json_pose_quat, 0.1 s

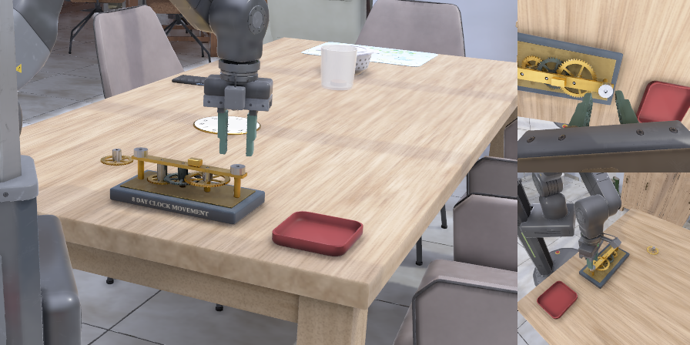R 277 -438 879, 0 0 -100, -43 -90 0, 35. Base. Camera -1093 -39 1301, 90 -29 -31, -29 -95 4
{"arm": {"position": [0.277, -0.438, 0.879], "rotation": [0.001, -0.975, 0.222, -0.001], "gripper": 0.035}, "base": [0.000, 0.000, 0.000]}

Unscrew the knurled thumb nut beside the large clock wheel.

{"arm": {"position": [0.276, -0.441, 0.871], "rotation": [0.001, -0.933, 0.359, -0.002]}}
